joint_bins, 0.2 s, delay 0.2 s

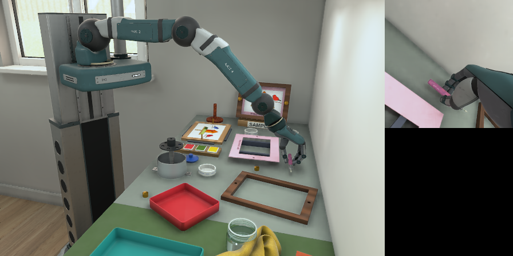R joints -33 81 56 6 4, 660 408 30, -2 3 -100, 87 50 0, 10, tips 15 34 124, 24 58 125, 6 59 125. Torso joints 771. Base. Camera 1138 -538 507, -68 65 -34, 69 72 0

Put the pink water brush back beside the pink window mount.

128 129 127 128 128 0 128 128 128 128 128 128 128 128 128 128 128 128 128
